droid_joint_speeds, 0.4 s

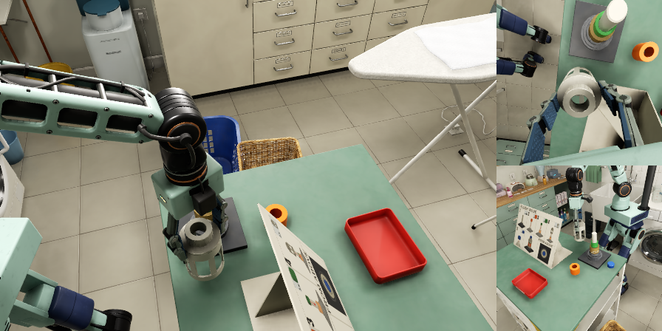R joints 23 21 42 104 -16 61 -107, 476 84 1033, -1 0 -100, 75 66 0, 76. Torso joints 354. Camera 588 -320 1652, -3 69 -73, 100 2 -2

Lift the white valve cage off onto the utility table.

[-0.16, 0.21, -0.23, 0.18, -0.15, -0.37, 0.56, 0.55, 0.000]
